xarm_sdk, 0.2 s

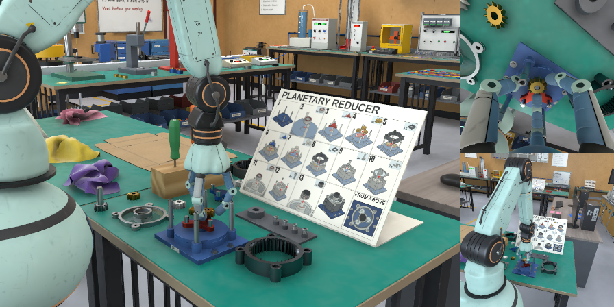R 353 -73 59, -1 1 -100, 2 -100 -1, 34, tips 0 -25 146, 22 12 146, -22 12 145. Base. Camera -235 -821 452, 63 73 -27, 75 -66 0
arm.set_servo_cartesian([352.6, -73.3, 59.4, -179.2, 0.4, 1.0])
arm.set_gripper_position(204)
arm.move_thumb(0.0, -25.4, 146.0)
arm.move_index(21.6, 12.3, 146.0)
arm.move_middle(-21.7, 12.2, 145.1)
base.move(0.0, 0.0, 0.0)

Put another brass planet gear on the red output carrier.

arm.set_servo_cartesian([352.6, -73.3, 62.4, -179.2, 0.4, 1.0])
arm.move_thumb(0.0, -24.7, 146.0)
arm.move_index(21.6, 12.5, 145.9)
arm.move_middle(-21.8, 12.3, 145.3)
